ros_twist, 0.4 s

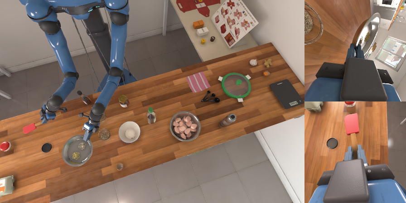R 582 -389 129, 24 -70 -67, -92 -38 6, 17. L 745 -105 125, 60 -54 -59, 44 -39 80, 9. Base. Camera 1003 300 1214, -38 4 -92, 15 99 -2

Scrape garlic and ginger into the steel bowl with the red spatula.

right_twist: {linear: {x: -0.006, y: 0.191, z: 0.151}, angular: {x: -0.18, y: 0.14, z: 0.99}}
right_gripper: {position: 0.000}
left_twist: {linear: {x: 0.035, y: 0.222, z: 0.141}, angular: {x: -0.04, y: -0.03, z: -0.27}}
left_gripper: {position: 0.000}
cmd_vel: {linear: {x: 0.000, y: 0.000}, angular: {z: 0.000}}
